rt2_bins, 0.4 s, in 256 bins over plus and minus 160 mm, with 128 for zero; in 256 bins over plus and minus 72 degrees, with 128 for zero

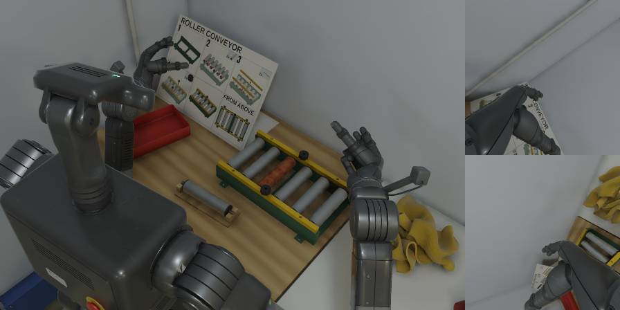R 432 -291 407, 53 81 26, 73 -29 -62, 96, tips 15 -12 123, 24 105 124, 6 106 125, -10 40 66, -21 39 59. L 533 238 338, 85 -52 11, -52 -85 -4, 96, tips 15 12 123, 24 -105 124, 6 -106 125, -10 -40 67, -21 -39 59. Base. Camera -247 -435 1026, 58 36 -73, 54 -84 1

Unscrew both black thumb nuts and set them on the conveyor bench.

0 118 176 145 169 143 160 0 128 128 128 128 128 128 128 128 128 128 128 128 128 128 128 128 128 128 128 128 128 0 128 128 128 128 128 128 128 128 128 128 128 128 128 128 128 128 128 128
